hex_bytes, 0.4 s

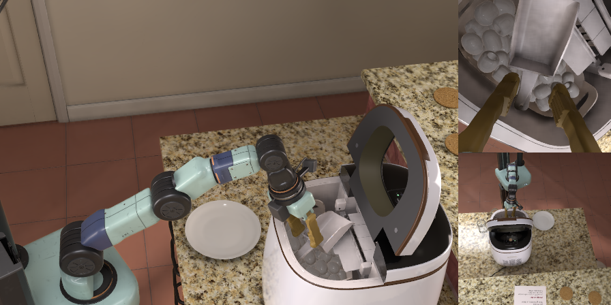R 169 1039 851, 36 93 -6, 60 -28 -75, 37. Camera 2282, 1 69 72, 100 -1 0

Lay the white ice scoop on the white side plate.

7AE7D593783D7AB816A14
